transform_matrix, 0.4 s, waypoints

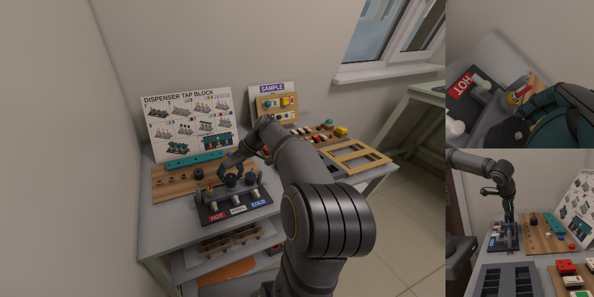R 408 37 95, 0 0 -100, 3 100 0, 36, tips 13 14 105, 18 62 106, 3 62 106. Camera 24 142 538, 77 -15 -62, -20 -98 0
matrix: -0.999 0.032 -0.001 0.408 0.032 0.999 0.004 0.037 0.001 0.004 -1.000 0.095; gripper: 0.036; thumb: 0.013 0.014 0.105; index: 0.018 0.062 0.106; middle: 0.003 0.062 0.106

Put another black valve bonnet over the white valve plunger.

matrix: -0.999 0.032 0.000 0.408 0.032 0.999 0.003 0.037 0.000 0.003 -1.000 0.085; gripper: 0.021; thumb: 0.013 0.026 0.103; index: 0.018 0.055 0.104; middle: 0.004 0.057 0.104
